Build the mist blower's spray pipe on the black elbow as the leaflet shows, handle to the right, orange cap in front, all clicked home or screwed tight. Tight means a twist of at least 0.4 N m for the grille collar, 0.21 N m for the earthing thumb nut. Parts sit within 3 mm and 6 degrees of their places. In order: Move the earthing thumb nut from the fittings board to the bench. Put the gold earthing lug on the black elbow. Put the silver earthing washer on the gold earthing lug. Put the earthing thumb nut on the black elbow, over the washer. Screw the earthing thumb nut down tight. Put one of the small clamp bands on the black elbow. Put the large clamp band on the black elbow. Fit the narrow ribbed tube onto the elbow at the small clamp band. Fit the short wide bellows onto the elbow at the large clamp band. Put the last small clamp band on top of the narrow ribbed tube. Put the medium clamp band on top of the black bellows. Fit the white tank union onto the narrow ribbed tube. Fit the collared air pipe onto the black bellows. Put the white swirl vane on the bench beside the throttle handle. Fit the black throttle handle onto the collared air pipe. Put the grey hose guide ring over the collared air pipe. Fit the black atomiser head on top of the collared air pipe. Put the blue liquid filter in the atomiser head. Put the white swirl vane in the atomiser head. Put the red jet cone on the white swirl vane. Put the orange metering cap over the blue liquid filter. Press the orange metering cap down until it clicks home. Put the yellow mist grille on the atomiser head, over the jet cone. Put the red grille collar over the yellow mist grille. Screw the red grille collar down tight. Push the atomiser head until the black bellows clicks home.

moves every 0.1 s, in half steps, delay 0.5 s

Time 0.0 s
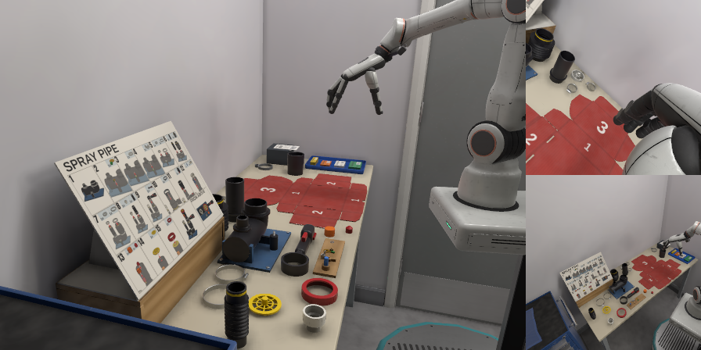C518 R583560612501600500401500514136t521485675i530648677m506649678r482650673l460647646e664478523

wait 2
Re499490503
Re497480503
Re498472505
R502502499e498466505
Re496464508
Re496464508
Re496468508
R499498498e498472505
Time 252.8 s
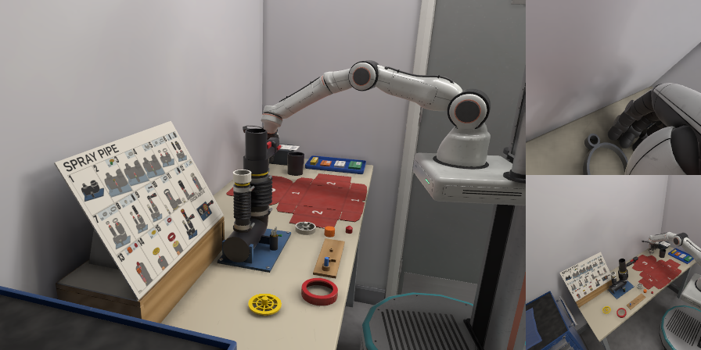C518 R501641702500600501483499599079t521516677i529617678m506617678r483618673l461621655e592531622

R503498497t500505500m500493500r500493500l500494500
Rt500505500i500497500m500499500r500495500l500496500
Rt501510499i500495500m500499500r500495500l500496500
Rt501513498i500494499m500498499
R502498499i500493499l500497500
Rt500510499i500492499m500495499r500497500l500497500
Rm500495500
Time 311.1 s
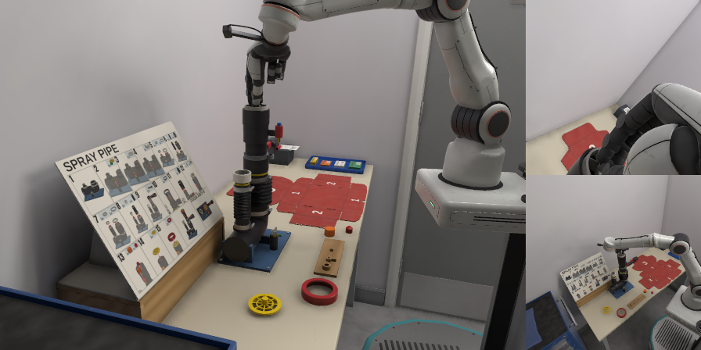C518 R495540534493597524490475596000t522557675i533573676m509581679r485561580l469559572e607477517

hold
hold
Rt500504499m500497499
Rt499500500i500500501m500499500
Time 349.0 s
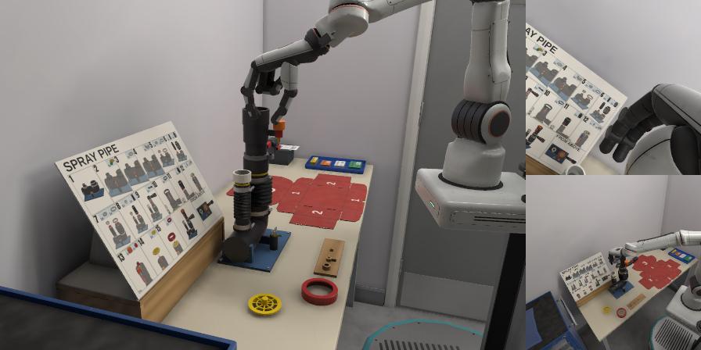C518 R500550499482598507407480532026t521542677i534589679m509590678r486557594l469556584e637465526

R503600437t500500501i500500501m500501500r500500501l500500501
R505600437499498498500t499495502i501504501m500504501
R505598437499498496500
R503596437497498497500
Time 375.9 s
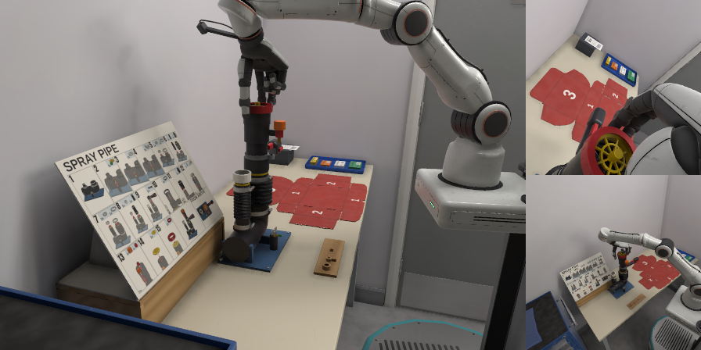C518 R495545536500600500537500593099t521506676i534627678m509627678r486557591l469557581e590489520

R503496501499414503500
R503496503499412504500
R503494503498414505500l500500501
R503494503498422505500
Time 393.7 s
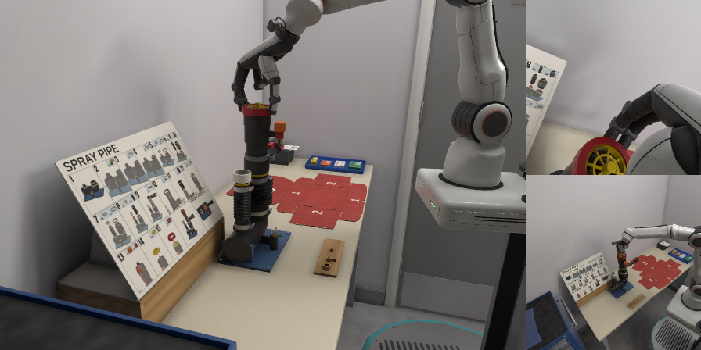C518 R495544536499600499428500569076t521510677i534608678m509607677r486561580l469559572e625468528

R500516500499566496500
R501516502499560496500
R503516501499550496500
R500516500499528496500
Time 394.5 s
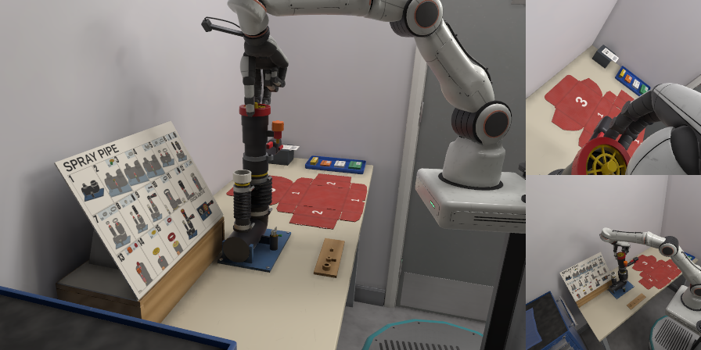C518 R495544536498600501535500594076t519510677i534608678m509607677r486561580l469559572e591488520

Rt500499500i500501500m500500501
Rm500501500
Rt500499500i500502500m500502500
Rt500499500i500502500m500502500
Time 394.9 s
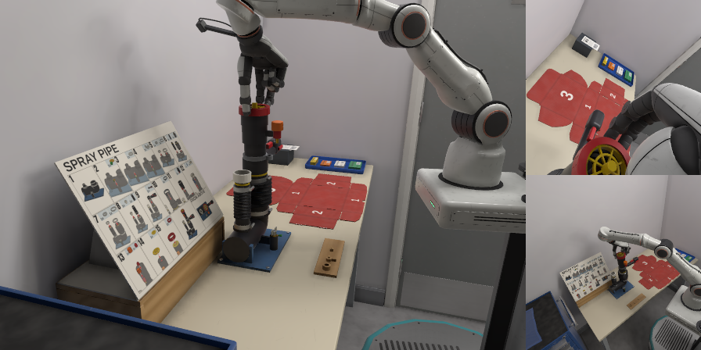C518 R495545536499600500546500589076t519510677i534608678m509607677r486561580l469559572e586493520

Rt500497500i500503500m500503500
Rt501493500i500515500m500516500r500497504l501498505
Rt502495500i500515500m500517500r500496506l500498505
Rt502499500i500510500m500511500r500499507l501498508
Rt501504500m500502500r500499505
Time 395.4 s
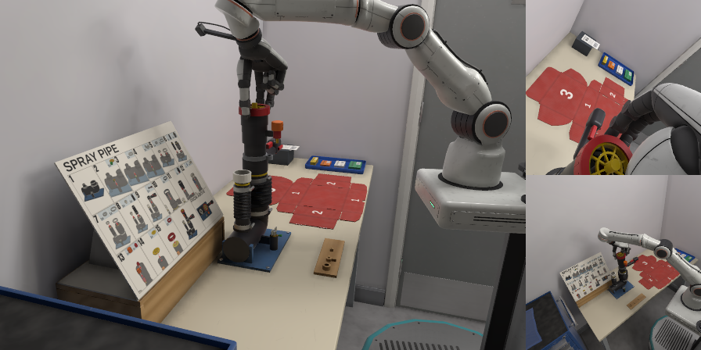C518 R495547536500600500546500589081t519507676i534610678m509610678r486561580l469559572e586493520

R503492501500482500500t501505500l500500504
R503488501500458500500r500500503l500500502
R504484501500442500500t500502500r500500503l500500503
R504488501499434503500r500500503l501500502
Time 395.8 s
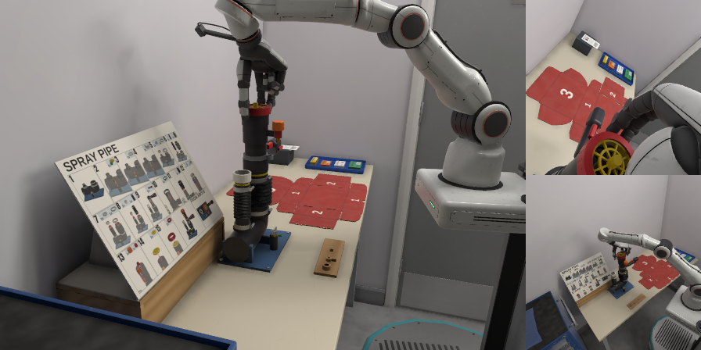C518 R495547536500600500546500589101t520502676i534624678m509624678r486558584l469557576e586493520

R503494501499428503500r500500503
R503498501499420503500r500500502l501499501
R503498501499416503500
R504496501499414504500
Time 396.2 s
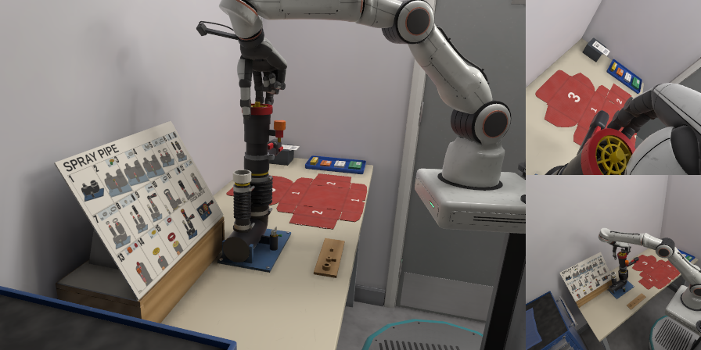C518 R495546536501600500533500594099t521506676i534626678m509626678r486557589l469556582e590489520

R504496501498412505500
R504496501498414505500
R503496503499424504500
R503496503499434503500
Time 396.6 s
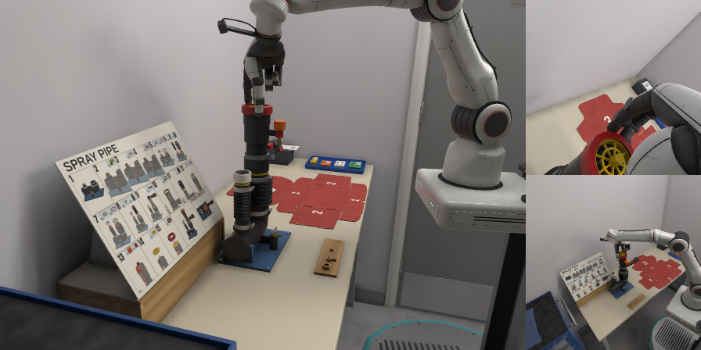C518 R495545536502600500479500598098t521507676i534626678m509626678r486557593l470556584e608476523

R503496501497438503500
R501496504497444503500
R502496506499448503500
R501496504499450503500
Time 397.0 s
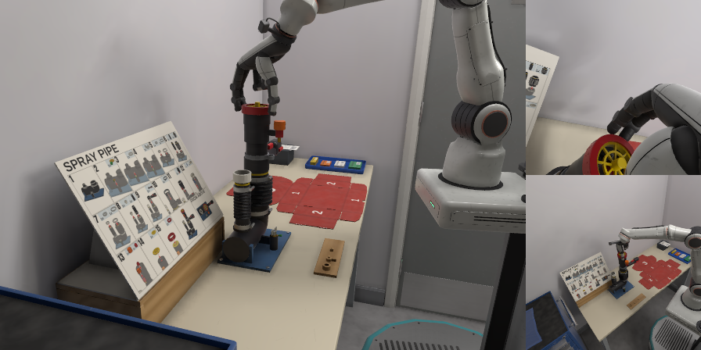C518 R495545535501600500424501565098t521507676i534626678m509626678r486557593l470555585e625468528

R501498504499450503500
R503498503499448503500
R503498501496448501500
R501498502496448501500
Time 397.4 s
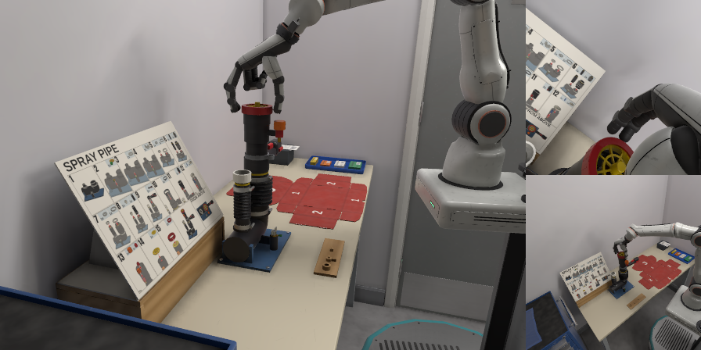C518 R495545535501600500403501523098t521507676i534626678m509626678r486557593l470555585e630466531

R501498502498444501500
R501498502498438501500
R501500502498434501500
R501500502497430499500
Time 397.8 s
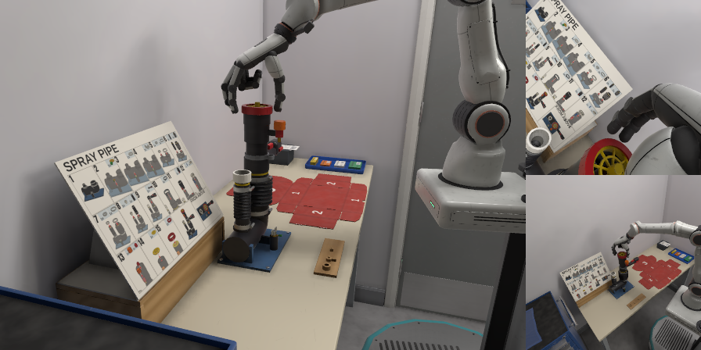C518 R495545536500600501402501480098t521507676i534626678m509626678r486557593l470555585e627467534

R503500501497424499500
R503500501499418498500
R503500501499418498500
R502500499499424496500
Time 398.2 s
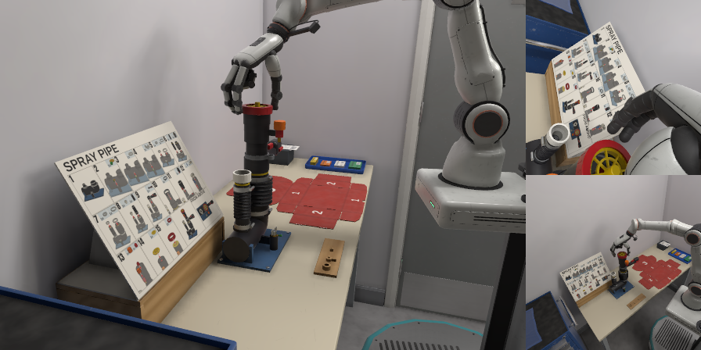C518 R495544535500600501417500445098t521507676i534626678m509626678r486557593l470555585e621469537

R503500501499434496500
R502500499499444496500
R504500501499450496500
R504502499501462496500
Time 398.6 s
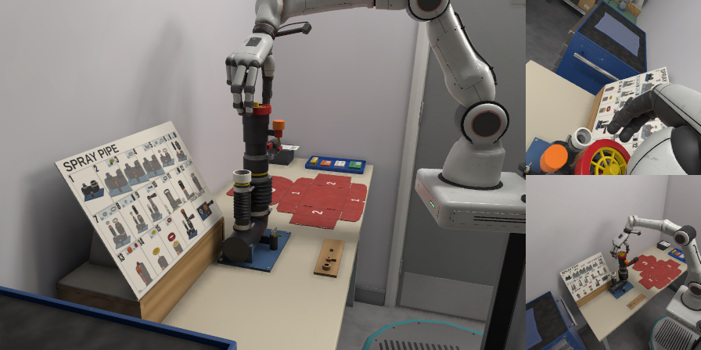C518 R495544536499600501460500408098t521507676i534626678m509626678r486557593l470555585e604478543

R502502499501482497500
hold
hold
hold
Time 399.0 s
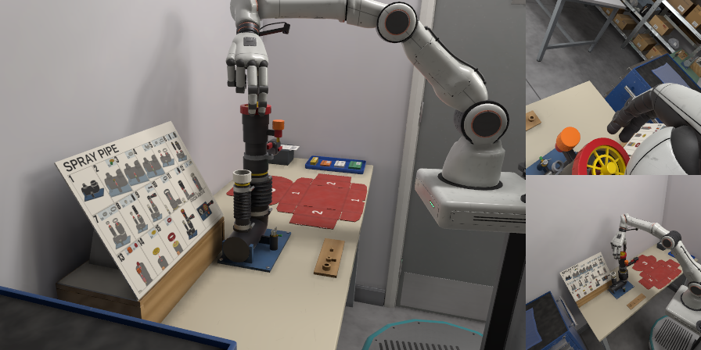C518 R495544536499600500510500400098t521507676i534626678m509626678r486557593l470555585e587492545

hold
Rt500504500i500498500m500497500
Rt500506500i500496500m500495500
Rt500501500i500496500m500495500
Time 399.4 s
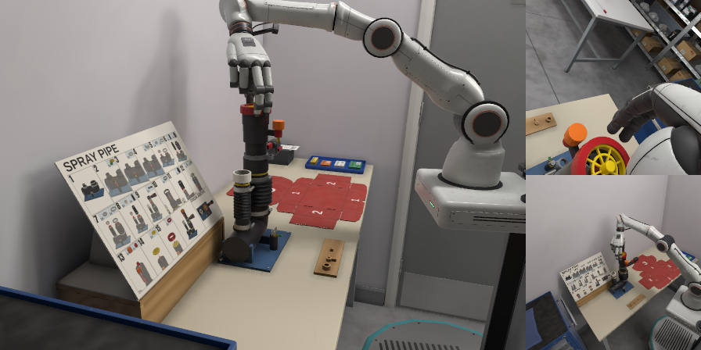C518 R495544536500600500527500404098t521507676i534626678m509626678r486557593l470555585e581500545

Ri500495500m500495500
Ri500495500m500495500
Ri500495500m500495500
Ri500495500m500495500
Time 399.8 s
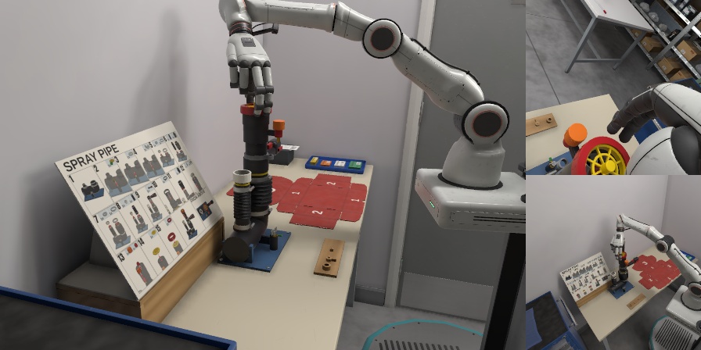C518 R495545536500600500527500404095t521508676i534625678m509624678r486557593l470555585e580500545

Ri500495500m500495500
Ri500495500m500495500
Ri500495500m500495500
Ri500495500m500495500
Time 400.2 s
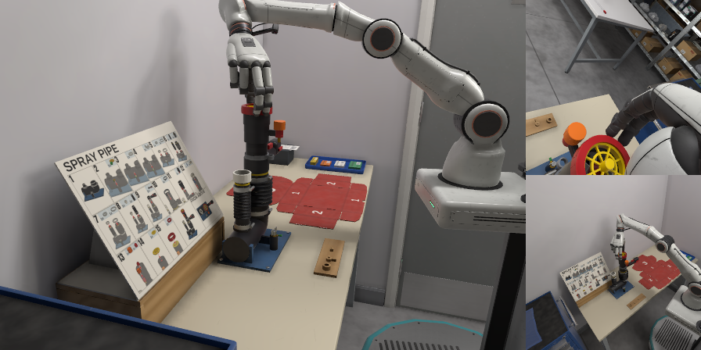C518 R495545536500600500527500404088t521508676i534619678m509618678r486557593l470555585e580500545

Ri499500500m500495500
Rt500511500i499497499m500497499
Rt501530498i499489498m500490497r500500497l500501497
Rt502545494i498480496m500483494r500500496l501500496
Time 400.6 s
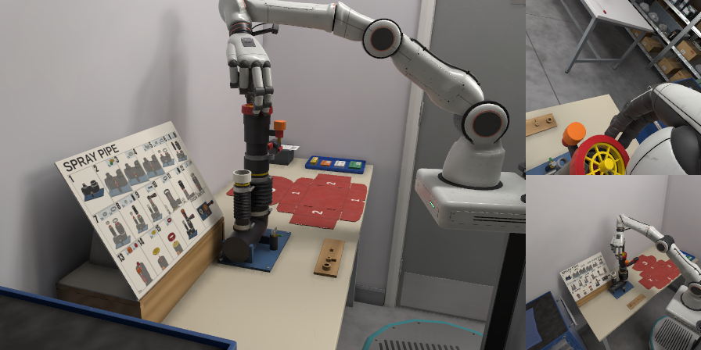C518 R495545536500600500527500404082t521508676i534612678m509610678r486557593l470555585e580500545

Rt503548492i498477496m499479493r500500496l501501496
R504498499500504500500t503549491i498475495m499477493r500500496l501501496
R504504501500518500500r500500496
R503510501500534500500r500501496l500501497
R503512501498550501500t505548492r500501496l500501497
R501512502498560501500
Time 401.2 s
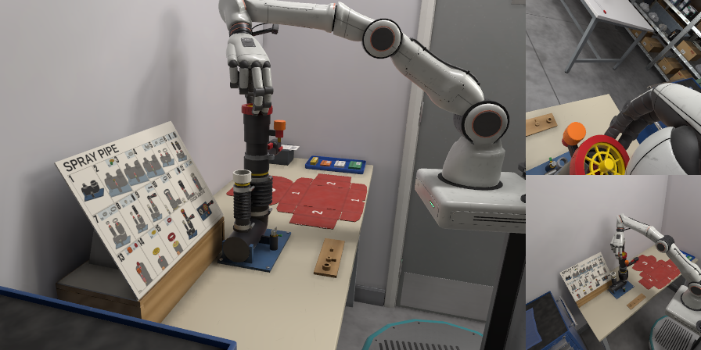C518 R495545536500600500527500404077t521511676i534611678m509609678r486557591l470556582e580500545

R503514501498564501500i497475496r499501496l500501497
R503514501499566503500
R503516501499562503500
R503518501499558503500t506549492r500502498l500501498
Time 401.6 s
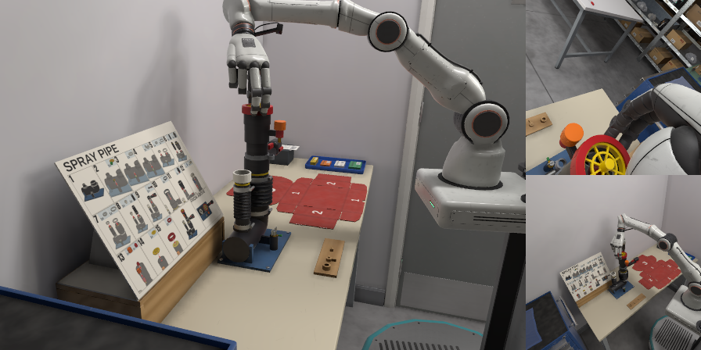C518 R495545536501600501514501401076t520512676i534610678m508608677r486557586l470557578e585495545

R503520501499554503500t505549491i498476496
R504522501501550502500
R504524499500548500500
R504526499500546500500
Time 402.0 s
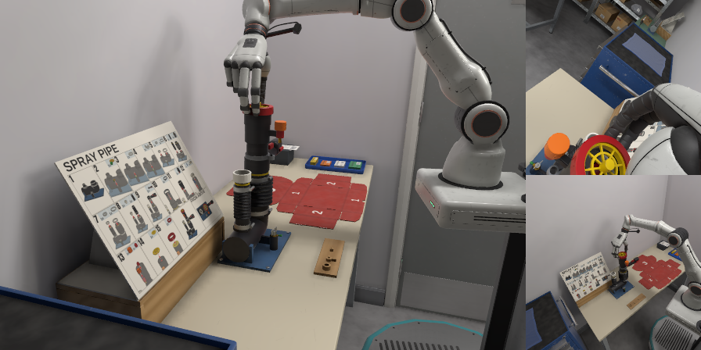C518 R495545536501600500463501407076t520512676i534610678m508608677r486559581l469559574e603478543

R503526501501544502500
R503526501501546502500
R504526499500546500500
R504526499500546500500
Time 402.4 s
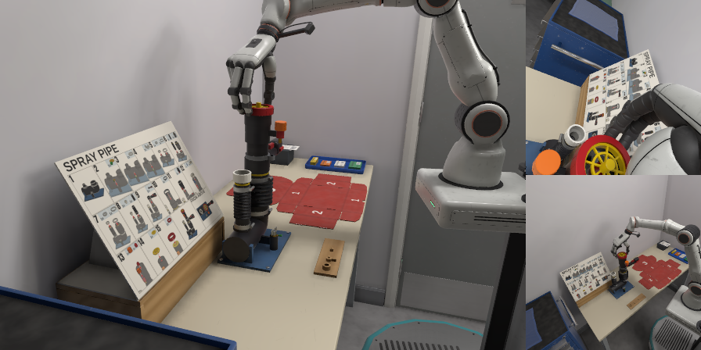C518 R495545536501600500433500425076t519512676i534610678m508608677r486560580l469560572e613473540

R501524497500534500500
R501524497500516500500
R502524499
hold
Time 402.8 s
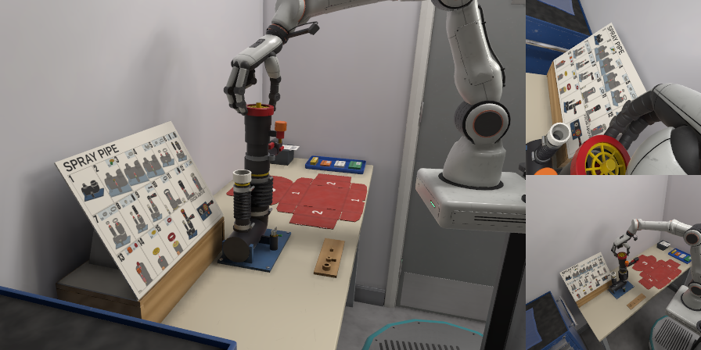C518 R495545536500600500410500456076t519512676i534610678m508608677r486560579l469560572e624468536

hold
R502526499500510500500
R502528499500526500500
R504528499500526500500
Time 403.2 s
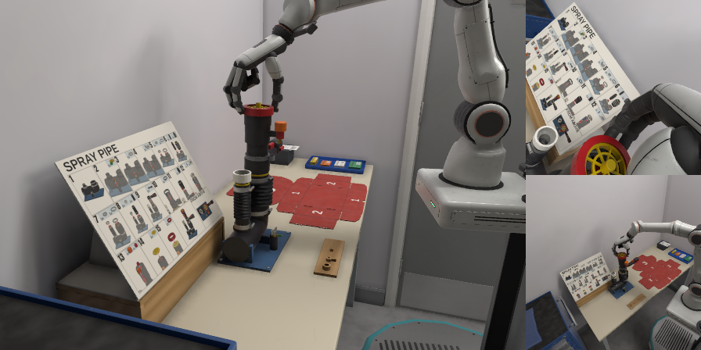C518 R495545536500600500403500475076t518512676i534610678m508608677r486560579l469560572e627467535

hold
hold
R503528501500504500500
R503528501499518498500
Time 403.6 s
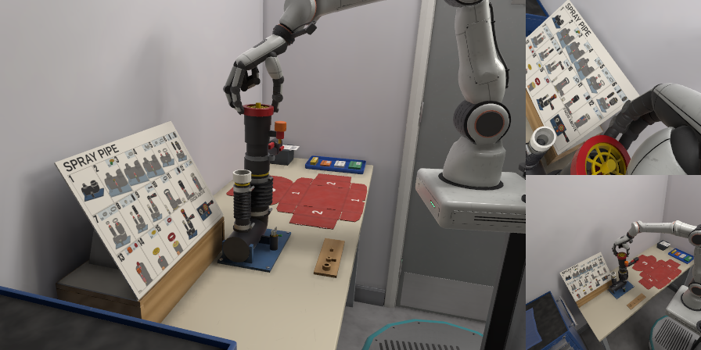C518 R495545536500600500402500481076t518512676i534610678m508608677r486560579l469560572e627467534

R502528499499530498500
R502528499500522500500
hold
hold
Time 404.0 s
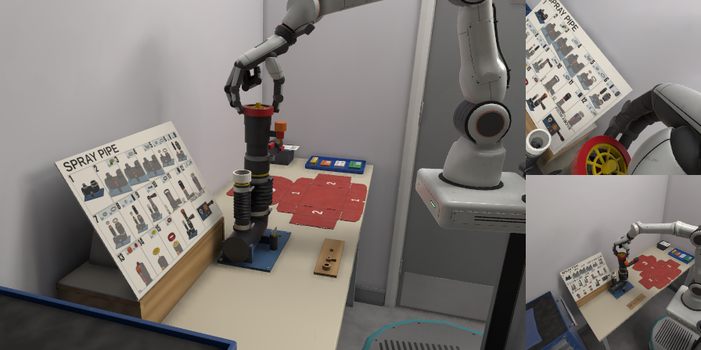C518 R495545536499600500401499489076t516512676i535609678m508608677r486560579l469560572e629467534

R503518501501494497500
R503512501500486500500
R503510501500490500500
Rt505549492m500478494r499501500
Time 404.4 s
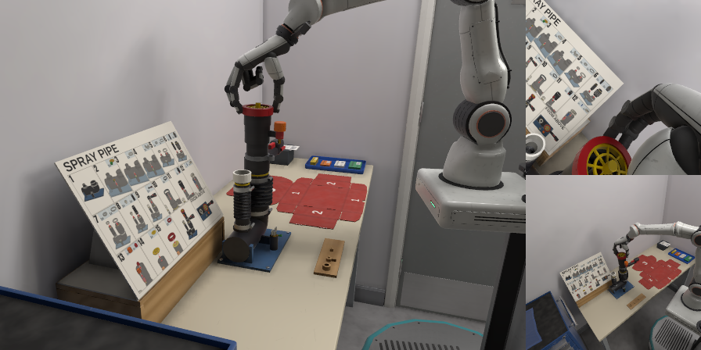C518 R495545536499600500400499502075t513512676i535609678m509608677r486560579l469560572e630466533

R503510501500500500500
hold
hold
Rt502537495i498482497m500483496
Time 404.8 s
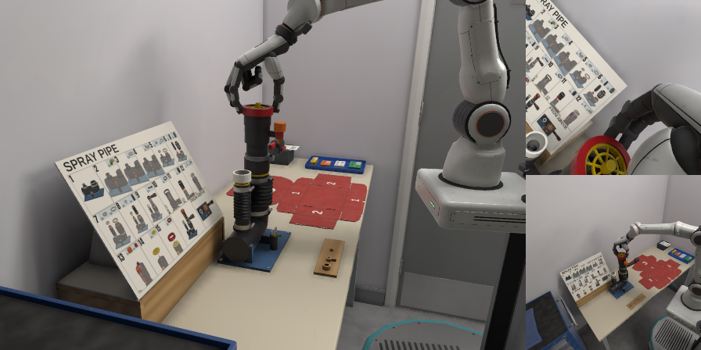C518 R495545536500600500400500496076t518511676i534609678m508608677r486560579l469560572e630467533

Rt500513500i499494500m500494499
Rt500499500i500501500m500501500
Rt500499500i500501500m500501500
Rt500499500i500502500m500502500
Rt501499500i500502500m500502500
Rt501496500i500507500m500507500r500499502l500499502
Rt502493500i500513500m500515500r500500505
Rt502494500i499513500m500514500r500498505l501497507
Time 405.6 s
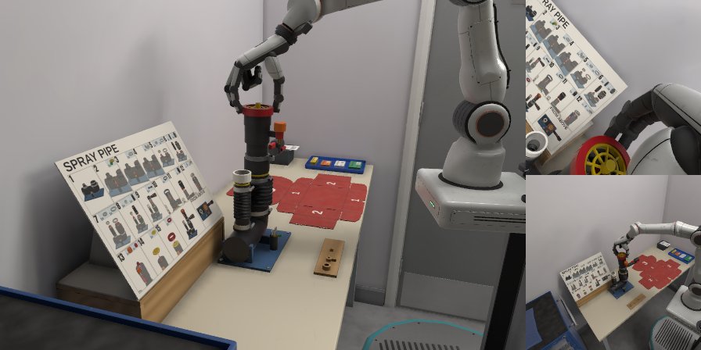C518 R495545536500600500400500496079t518510676i534610678m508609678r485561580l469560572e630467533

Rt502499500i499507500r500497509l502496506
R503498501500496500500t501503501r500498507l501498507
R503492503500480500500r500499507l501500505
R502486506500462500500r500500503
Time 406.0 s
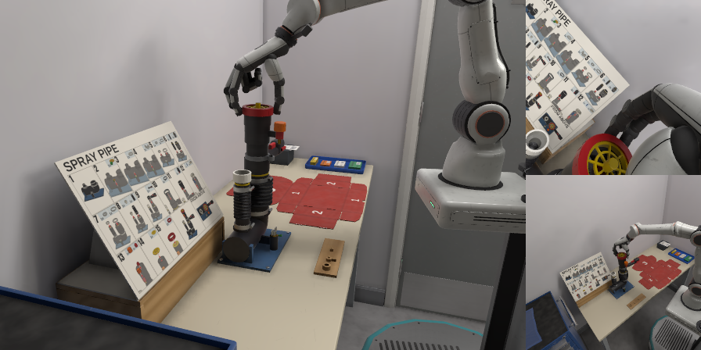C518 R495547536500600500400500496085t519507676i534614678m508613678r485561580l468559573e630467533

R502486506500450500500r500500502l501500502
R503494503498442501500r500500501
R503498501498438501500
R503498501498432501500
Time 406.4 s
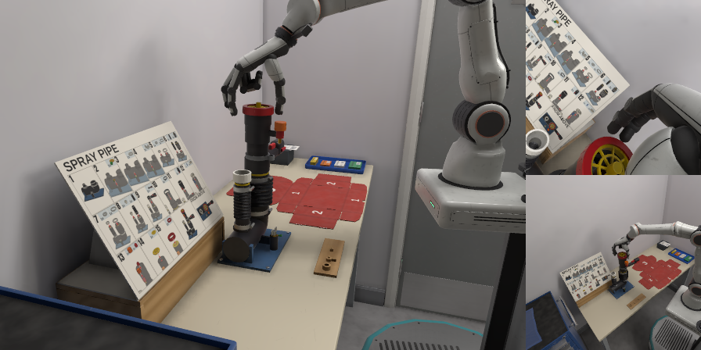C518 R495546536500600500400500492101t521504677i534626678m508627678r486558590l469555581e629467534

R501498502497430499500
R501500502497436499500
R503502501499450498500
R504500501499474498500
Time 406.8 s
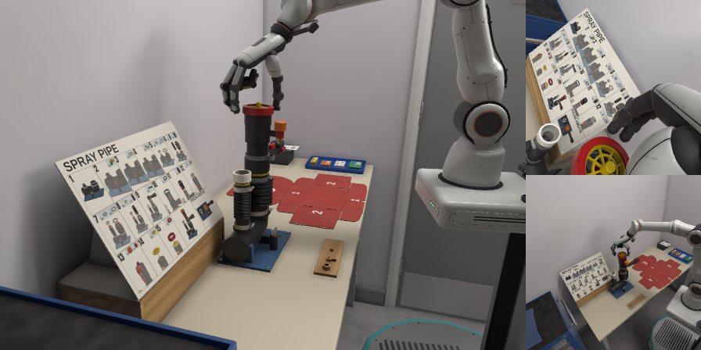C518 R495544536500600501408500460100t521506677i534626678m508627678r486557593l470555584e625468536

hold
hold
hold
R509512501
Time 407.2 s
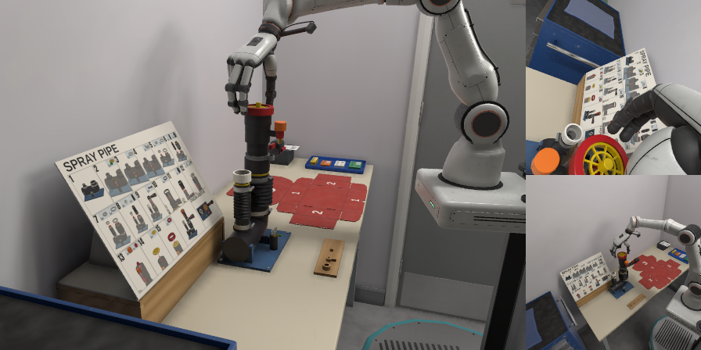C518 R495544537499600500439500421100t521506677i534626678m508627678r486557594l470555584e612474541

R517524500
R515530499
R506530500
R503522501
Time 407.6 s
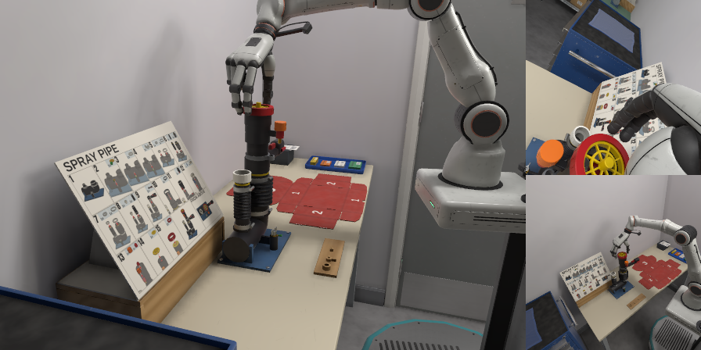C518 R495544536500600500449500414100t521506677i534626678m508627678r486557594l470555584e608476542

hold
hold
hold
Ri500498499m501497500
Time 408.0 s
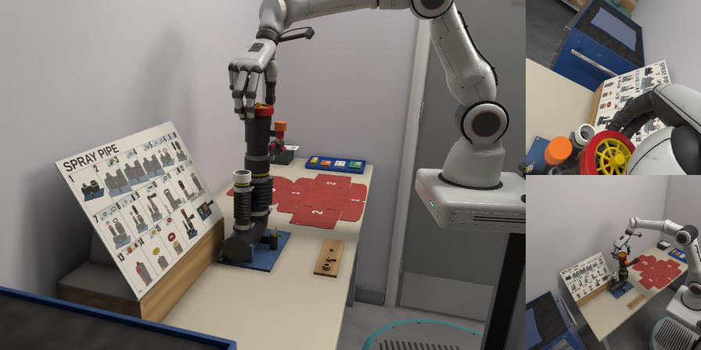C518 R497549536500600500448500414100t521506677i534626678m508627678r486557594l470555584e609475542

Rt500502499i500496499m501495500
Ri500495500m500495500
Rt500503499i500494500m500495500
Rt500506500i500494500m500495500
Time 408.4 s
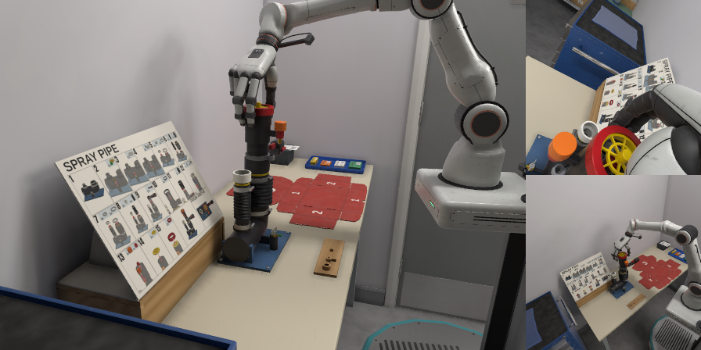C518 R497552536500600500448500414100t521506677i534626678m508627678r486557594l470555584e609475542

Rt500506500i500495500m500495500
Rt500506500i500494500m500495500
Rt500505500m500495500
Rt500505500i500495500m500495500
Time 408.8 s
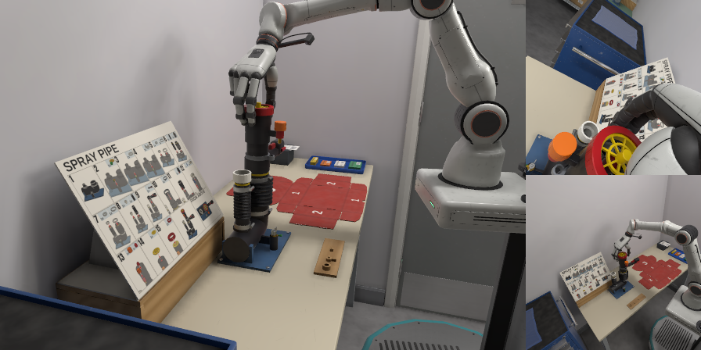C518 R497552536500600500448500414093t521508676i533622678m509622678r486557594l470555584e609475542

Rt500505500i500495500m500495500
Rt500505500m500501500
Rt500501500i500500501m500499500
Rt501511500i500496500m500494499r500500498l500500499
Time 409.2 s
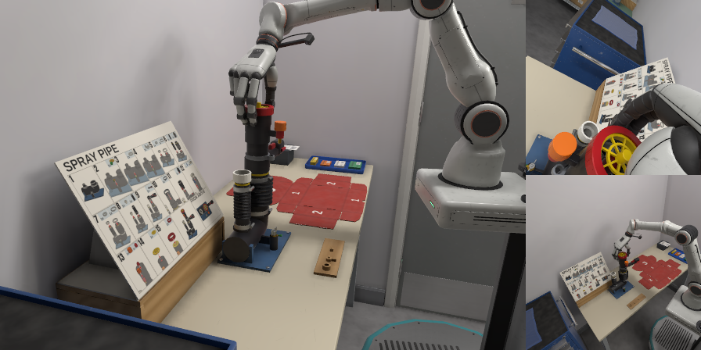C518 R497552536500600500448500414079t521514676i533614678m509615678r486557594l470555584e609475542

Rt502527496i499487498m500486497r500500496l500501497
Rt503543491i498478496m499479495r500500496l501501496
Rt503543490i498477496m499478494r500500496l501501496
R503498501t503544489i498475495m499475493r500500496l501501497
R500504500r500501496l501501497
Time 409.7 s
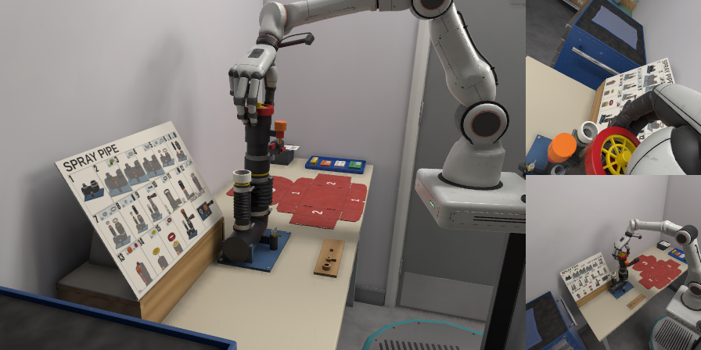C518 R497552536500600500448500414072t521519676i534612678m509613678r486557594l470555584e609475542

R498510501r500501496l501501497
R500516500r500501496l500501497
R502522499
R503528501r500501496l500501497
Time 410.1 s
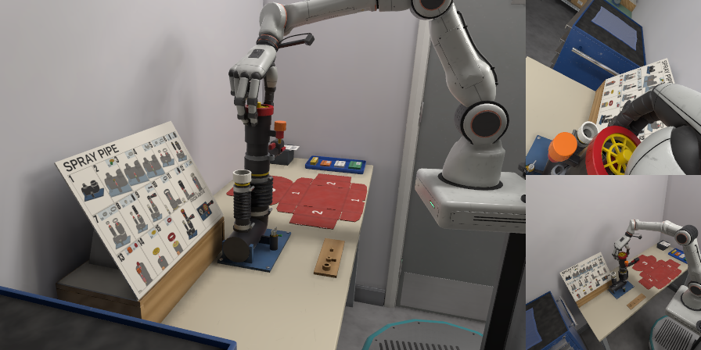C518 R497552536500600499448499414067t521523676i534610678m509612678r486557588l470557579e609475542

R503534501
R503534501
Ri498476496m500476494r499502498l500501499
hold
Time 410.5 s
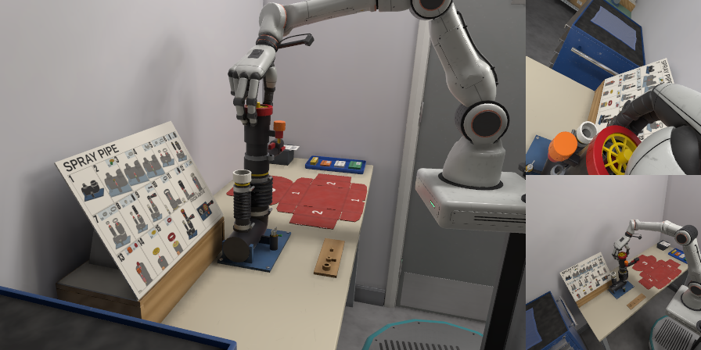C518 R496552536499600499448499414066t521523676i534610678m509612678r486558583l469558575e609475542

hold
R503532503
R503528501501496497500
R503528501501492497500
R503528503501486497500
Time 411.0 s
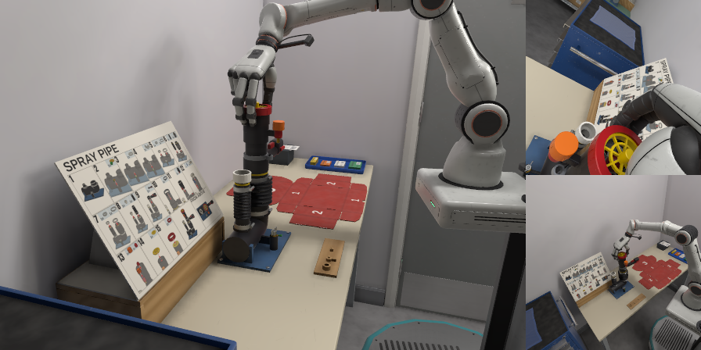C518 R496552536499600500448499415066t520524676i534610678m509612677r486560580l469560572e608475542

R505528502501484497500
R505528502499482498500
R505528502499482496500
R505528502501482496500
hold
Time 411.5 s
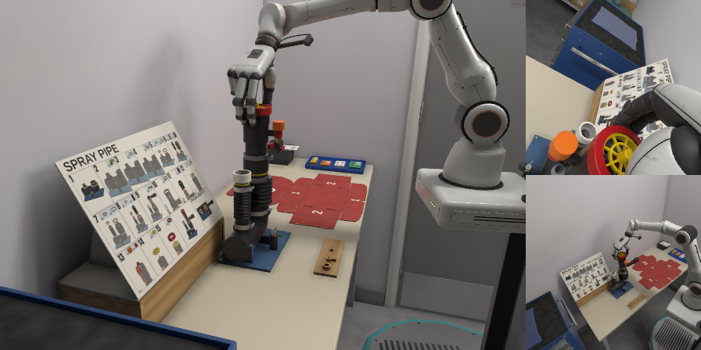C518 R496552536499600500450499414066t522524676i534610678m509612677r485560579l469560572e608476542

hold
hold
R507536502
R507542502
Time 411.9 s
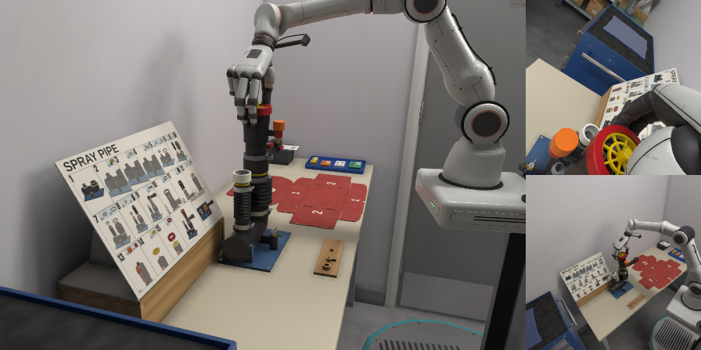C518 R496552536499600499459499409066t525524676i533611678m508611678r485560579l469560572e604478543

R507550502501494497500
R507556502
hold
hold
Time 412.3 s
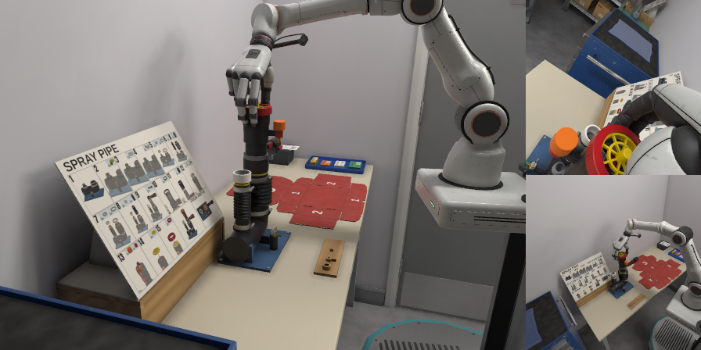C518 R496552536499600500461499408066t526524676i533611678m508611677r485560579l469560572e603479543

R498500501500500500500
hold
hold
Rt502544489
